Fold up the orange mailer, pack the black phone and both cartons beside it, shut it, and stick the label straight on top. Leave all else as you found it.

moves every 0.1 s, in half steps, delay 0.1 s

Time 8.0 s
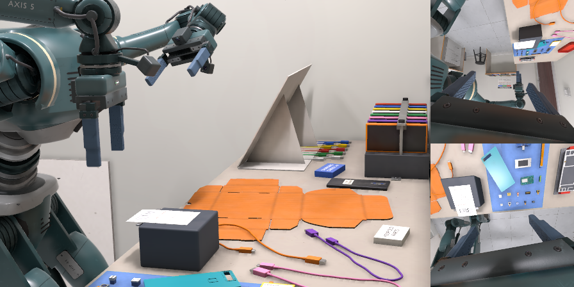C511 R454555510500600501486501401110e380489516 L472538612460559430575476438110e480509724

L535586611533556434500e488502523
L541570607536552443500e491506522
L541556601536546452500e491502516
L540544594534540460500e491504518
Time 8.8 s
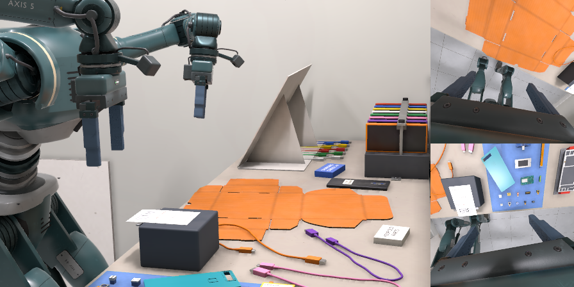C511 R454555510500600501486500401110e380489516 L486564653491599487497486401110e476512734

L517504537515514489500e496500505
L512502524510508491500e498504506
L506500511506504496500e500500500
Le501498496
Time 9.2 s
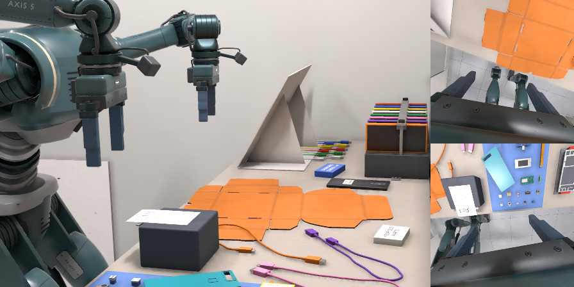C511 R454555510500600501486500401110e380489516 L490565661500600499486499401110e475512735

hold
hold
hold
hold
R504502500499500497500
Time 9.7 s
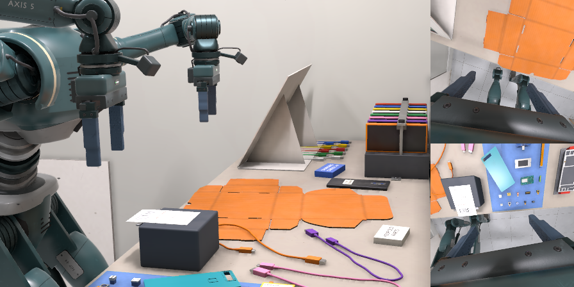C511 R454555510500600501486500401110e380489516 L491565662500600500485500401110e475512735

R513508501499498493500
R523512503500496489500
R533516503500494485500
R545518505497492480500e503530482
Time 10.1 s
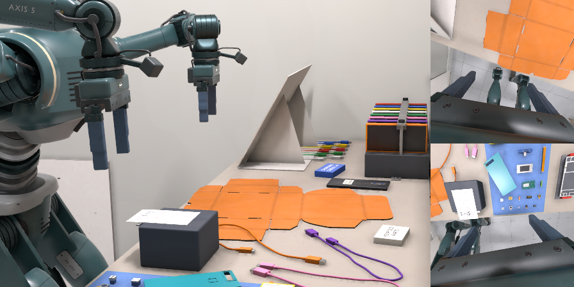C511 R457557510505600500488501401110e380491515 L491565662500600500485500401110e475512735

R556522510498490473500e502538479
R569520517498488467500e505544478
R579518523499488461500e505548478
R588510533499486454500e507556477
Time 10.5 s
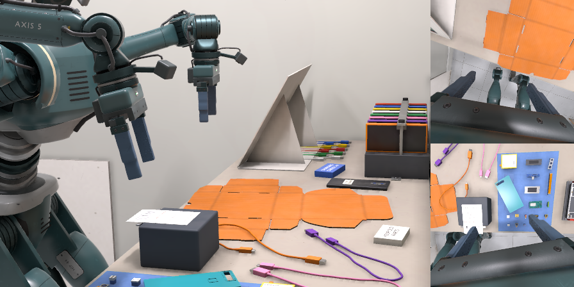C511 R470561512525597500495501400110e381498511 L491565662500600500485500401110e475512735

R597500543501482449500e510564476
R602486556503478443500e515570478
R607472567503476439500e517574479
R605452577500472431500e522576483
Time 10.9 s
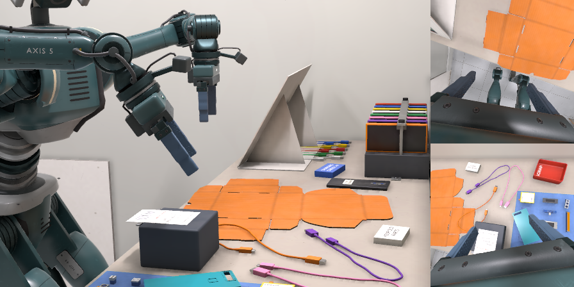C511 R490560522558581506509501400110e383511506 L491565662500600500485500401110e475512735

R598432583494466424500e527578487
R585416584485460420500
R570404582471458417500
R553402577454458417500e531560497
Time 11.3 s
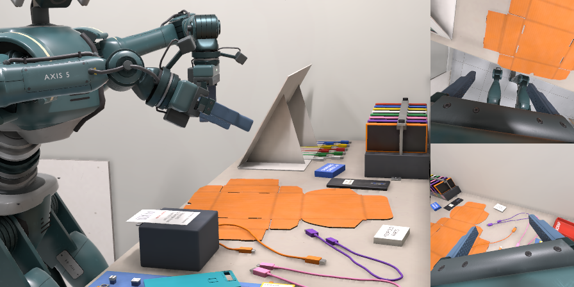C511 R509546538588542521530483406110e389527503 L491565662500600500485500401110e475512735

R537408575437462416500e534544501
R524416574422466415500e538530502
R511428580411468415500
R498438590406472413500
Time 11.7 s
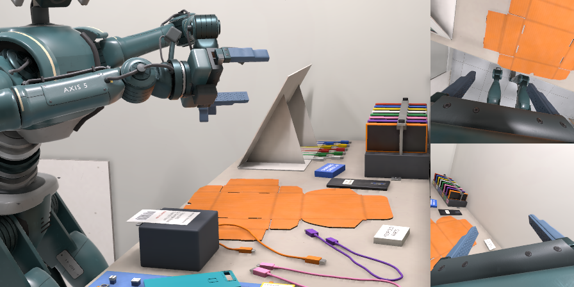C511 R516527553593500537524426438110e396538503 L491565662500600500485500401110e475512735

R485448602405472410500
R470462617404470405500
R453472628406466402500
R435490635413462400500e553498508
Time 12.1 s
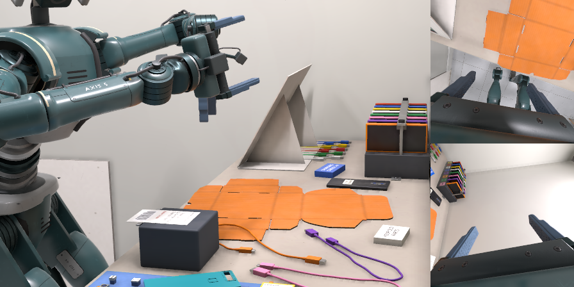C511 R513517576574478564470404501110e406540504 L491565662500600500485500401110e475512735

R419506636417456400500
R407526629421450401500
R401548613425444403500e558482517 L500500500
R398570593427440408500e552470515
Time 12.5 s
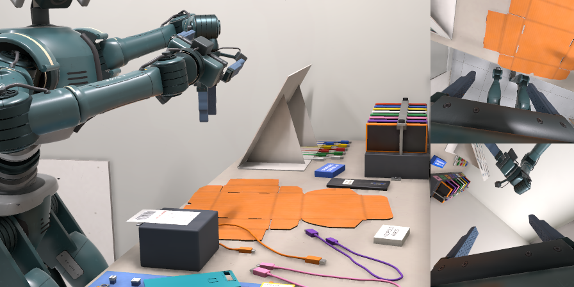C511 R496519603533487594412459525110e417539506 L491565662500600500485500401110e475512735

R403584569429438413500e550470516
R416596544431438419500e550472520
R432600518433436426500e546466519
R449602492434438433500e544462520
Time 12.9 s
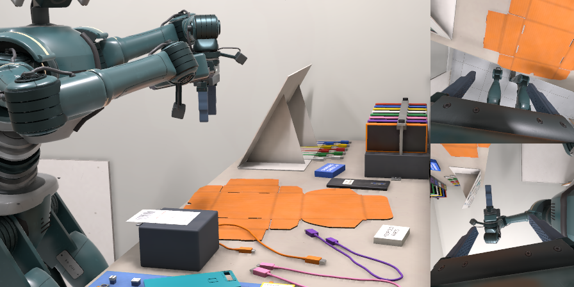C511 R477537617494529596404524486110e428534510 L491565662500600500485500401110e475512735

R468596472436440440500e540460523
R483586457438444445500e534458522
R498572445440448452500e530460521
R509556439442454457500e528464522
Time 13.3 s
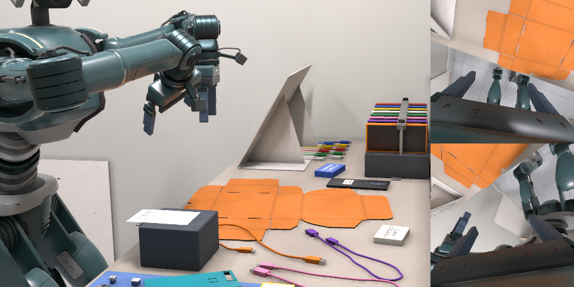C511 R471556611481573566436542436110e436526514 L491565662500600500485500401110e475512735

R519542437445458465500e523466518
R522530435450464469500e518462520
R524518441454470475500
R524508447461474480500
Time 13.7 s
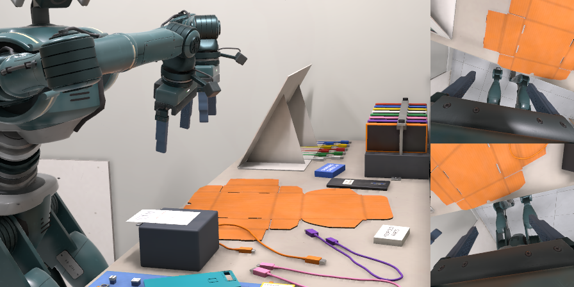C511 R474565598489595529467524408110e441518518 L491565662500600500485500401110e475512735

R522502455465480484500
R519500463471484486500
R514498471478488489500
R510498480488492493500
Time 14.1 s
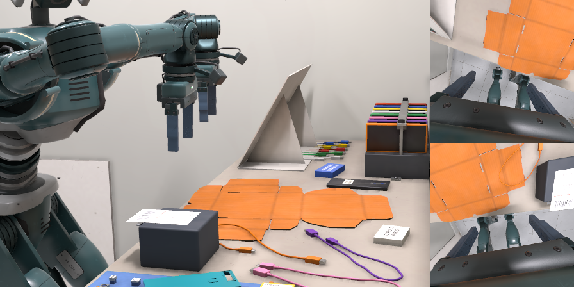C511 R478566589498600504483504402110e443514521 L491565662500600500485500401110e475512735

R506498490493496497500
hold
hold
R503552514504502500470 L502554494496500500470
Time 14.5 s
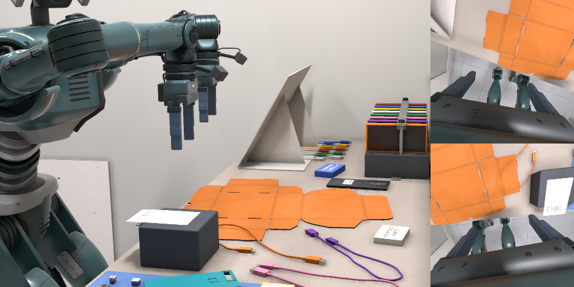C511 R480565587500600500485500401110e443513522 L491565662500600500485500401110e475512735

R506602524507502499500e517540505 L506604490494502500500
R507618526509502499500 L509618489491502501500
R504592521510502497500 L506590490491502501500
R501552513 L502550494
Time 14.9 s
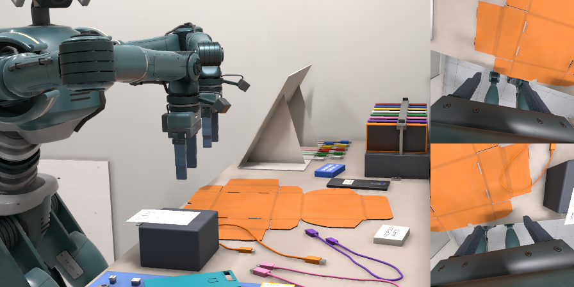C511 R481584592500600504484504401083e446519522 L492584660499600495484495401082e477520735

R500518504 L501518498
hold
hold
R501534498 L498534495
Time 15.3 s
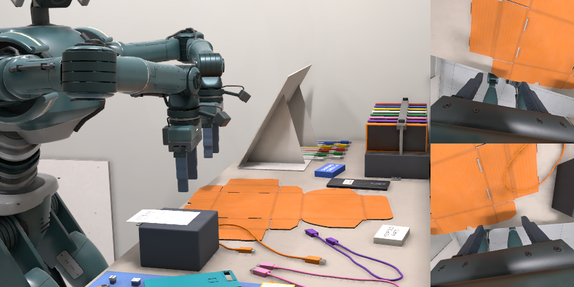C511 R481588593501600506483506402080e447523523 L492588659499600494484494402080e477524735

R503566497 L497570490
R505582498 L497590490
R505574498500498500500 L500582494e509532484
R501560498 L499566497
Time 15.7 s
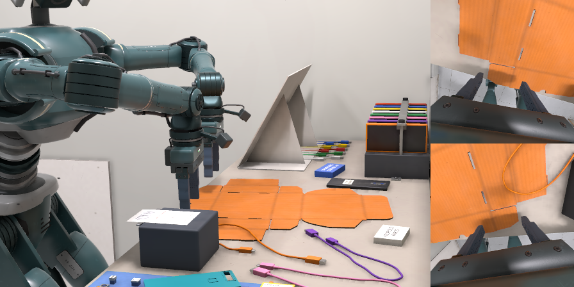C511 R482601592501600506483506402080e448528523 L491602657499600494484494402080e479529733

R500544500 L501548498
R500524500 L498526499
hold
L500512500
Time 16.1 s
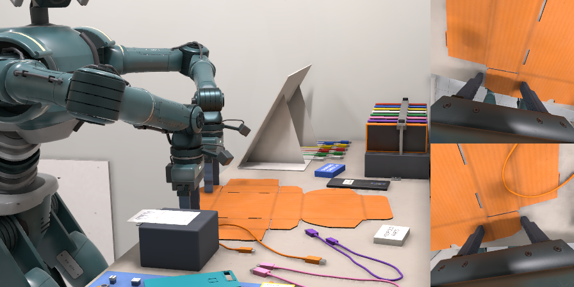C511 R482608592501600506484506401080e449533524 L491609657500600495484495401080e480533731

L500512500497498501500
hold
hold
R501504507 L497506492
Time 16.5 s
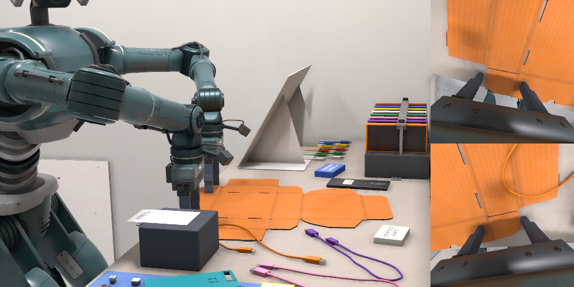C511 R482608592501600505484505401080e449533524 L491609657500600496484496401080e480533731

R503504514 L495502485
R502502516 L495502485
L496500490
R501496507e502492501 L497494492
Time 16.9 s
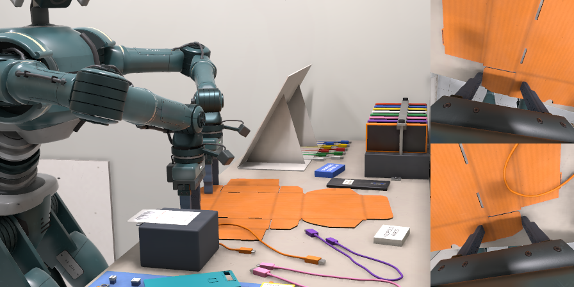C511 R482608593501600505484505401081e450533525 L491609656500600496485496401082e481533730

R501490507 L497488492
R501480509 L499480493
R502472512 L497472490
R502466516 L496466483
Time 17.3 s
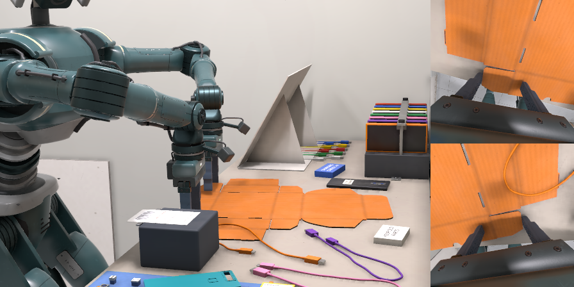C511 R482606594501600505484505401082e450531525 L491607656500600495485495401081e480532730

R502464522 L496462479
R503462529 L494462472
R505464536505500498500 L493464465
R506468543514500497500 L491468458488502502500
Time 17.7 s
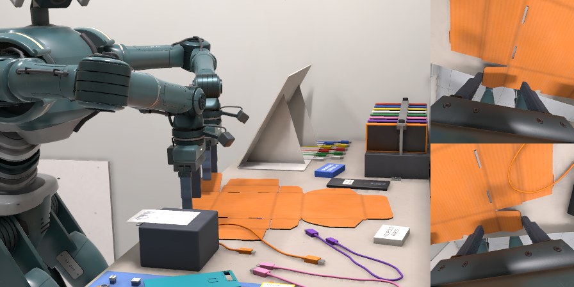C511 R483598597501600504484504401082e452528527 L490599653500600496485496401082e481529729

R507472548523500496500 L491472453477502504500
R508480551529498497500 L492478451470502505500
R509488553532498496500 L492486451467500506500
R508500551535500495500 L492496451467500506500
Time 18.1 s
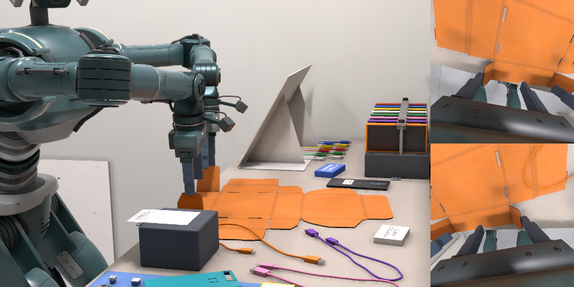C511 R484591605503599517484517403081e452527528 L489592644498599483484483403080e482528727

R508510544534500496486 L492506456467500506486
R506524533527500498500 L494520467474500507500e492524514
R503538519518500499477 L495534481483500506479
R501546507510500497500e492524493 L497544492
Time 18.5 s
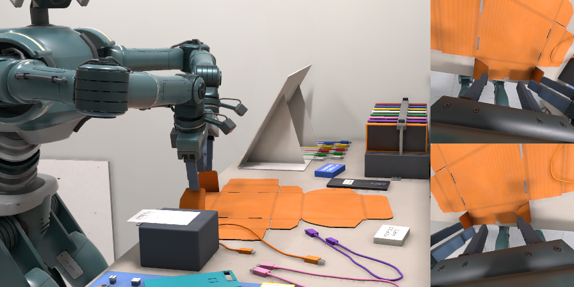C511 R485591613505594534485534407059e451531526 L488592637495594465485465408059e481531729

R500544504505500498490e499518502 L500542496496500500490
R500542500 L500540500501500498500
R499540497497500501500 L501540503503500499500
R500530496496500500500 L501530503504500500500
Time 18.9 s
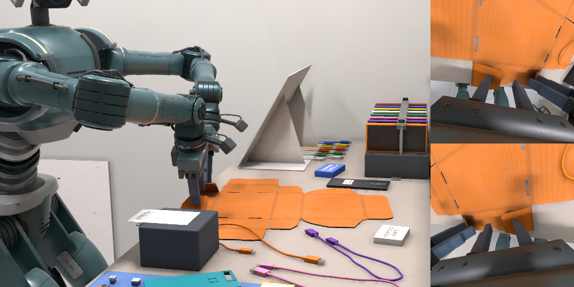C511 R485600613506593537485537408045e451535526 L487601636495593464485464408045e481536729

R498522499496498500500 L501522503504500500500
R500512500 L500512500
R501504498497500497500 L499504502501500496500
R500490489488504482500 L502490512506496481500
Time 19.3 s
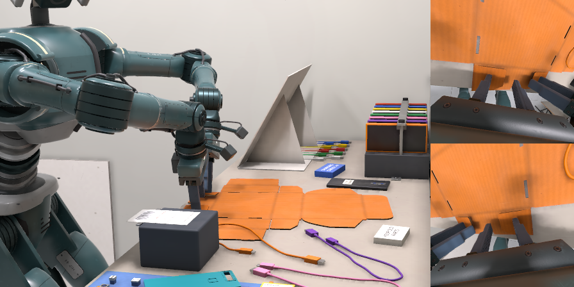C511 R485604613506594534485535407045e452537527 L487605636495594466485466407045e481538728

R498478478477508467486 L503476520511494461485
R497472471471508454500 L503474529515492448500
R496476466468510446500 L505480536518490440500
R496484462467510443500 L508488540516488438500
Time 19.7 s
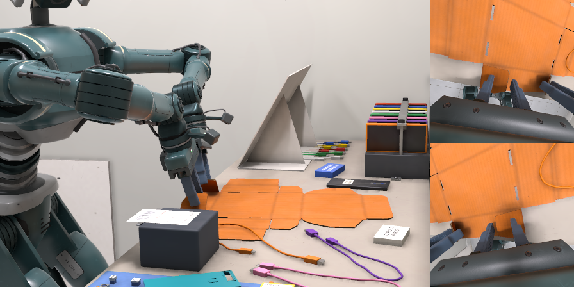C511 R484600608530594518488522403031e452533527 L488601641523594474481478404031e481534729

R494492461468510446500 L508496540516490438500
R493502463468508451500 L506506539514490443500
R495510470472508456500 L504514532511492451500
R497508481483504472500 L503510519508494469500
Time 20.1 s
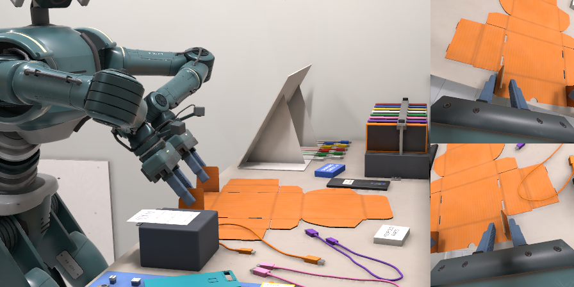C511 R483600600563578494486504401030e455535531 L489601649562578486483496402030e483536724

L501504507
L500500500501500498500
hold
hold
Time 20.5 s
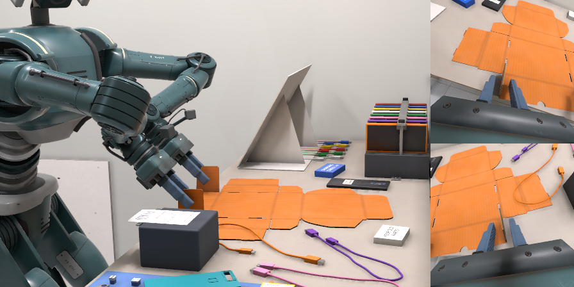C511 R482600599569572489485500401030e457538534 L489601651569572489484500401030e484540721

R497502503500500500490 L498500499500500500490
R496502505500500500470 L494500500500500500470
R497500503
hold
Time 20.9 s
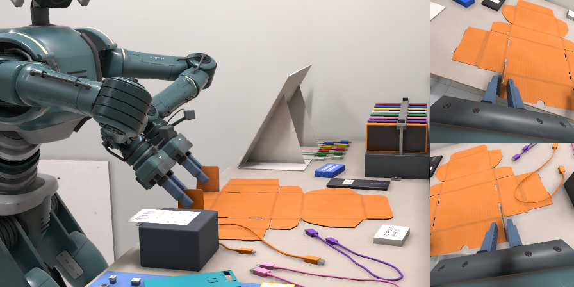C511 R482601599569572490485500401016e457539535 L488601651569572489484500401016e484540721

hold
R500500500
hold
R500500500501500503500 L500500500501500503500
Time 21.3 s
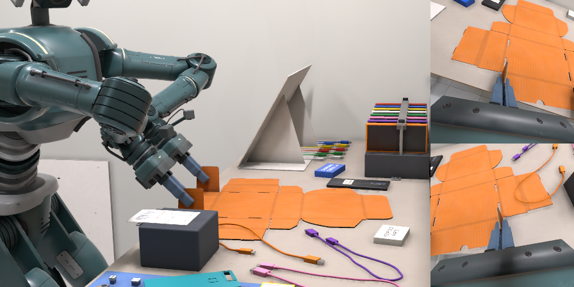C511 R482600599569572490485500401002e457539535 L488601651569572489484500401002e484540721

R505498498502500516500 L504498500502500516500
R510498497504502532500 L509496499504500532500
R513496494506502543500 L513494499506500543500
R515498495506502550500 L516494498508500551500
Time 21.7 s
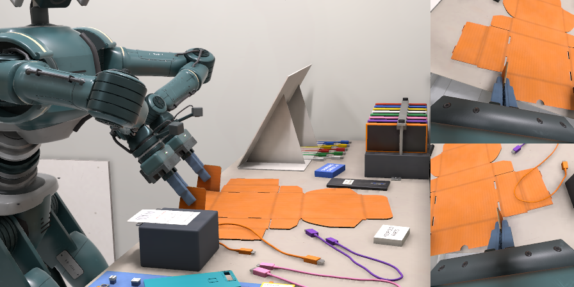C511 R483599599558581492485500401002e456535532 L489600650558581490484500401002e483537723

R517498494507502557500 L519496497510500556500
R520500493508502561500 L520496497510500560500
R523504492509502564500 L523500496510498562500
R523506492508502566500 L524502494509498564500
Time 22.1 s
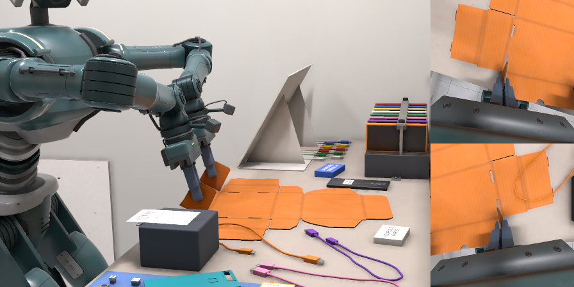C511 R487597599522598498485501401002e454529529 L493599650521598497484500401002e483530725

R523510492506502565500 L524506494510500562500
R522512494507502563500 L524510494510500562500
R520514493508502561500 L522514494508500559500
R519516495506502561500 L522518494507500557500
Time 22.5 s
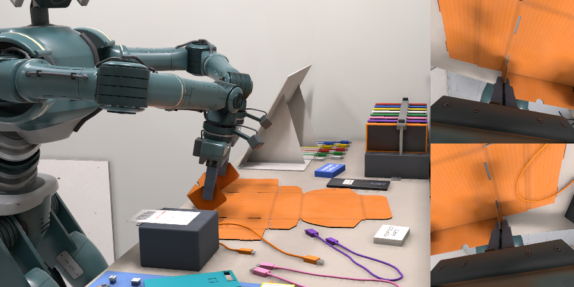C511 R491597598475597506484502401002e459531535 L498598649474597504485500401002e486531718

R517518496504500555500 L519520495507500552500
R516518498505500552500 L517522496506500550500
R512518498504500545500 L514524497506500543500
R510516497502500538528 L510524497505500536528
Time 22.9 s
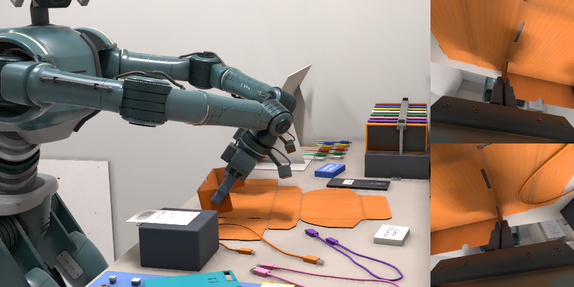C511 R495599597439579511484502401002e466538549 L502600649439579509485500401002e489539702

R504512500499500523500 L505520498503500520500
hold
R498502499498500499500
hold
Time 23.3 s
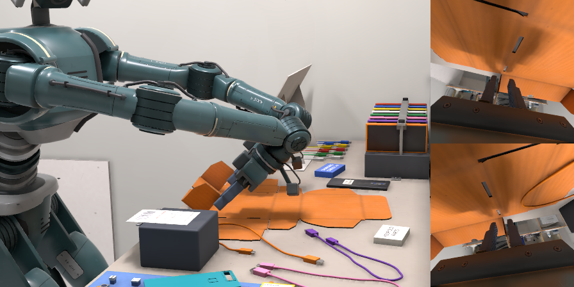C511 R496601597429569512484500401027e469544561 L503602648429570511485499401029e488544691

hold
R504500500499500497500 L504500500501500498500
R517496496500494483500 L521496496499500482500
R530494490499488465500 L539494488495500464540
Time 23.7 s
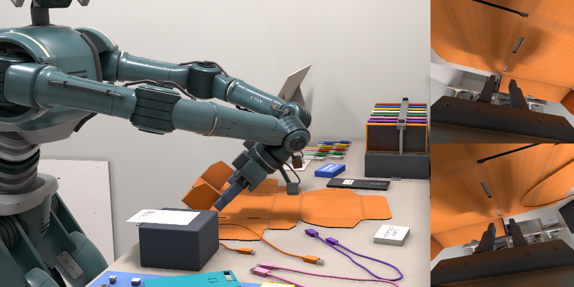C511 R497601597430571511484500401030e469544560 L503602648430571511485500401030e488544691

R533492483499486454500 L549490481492500451540
R531490478499484448500 L545490473491500447540
R523488470500482446500 L542488465491500442540
R513486467498482445500e462452418 L536488458492500441539
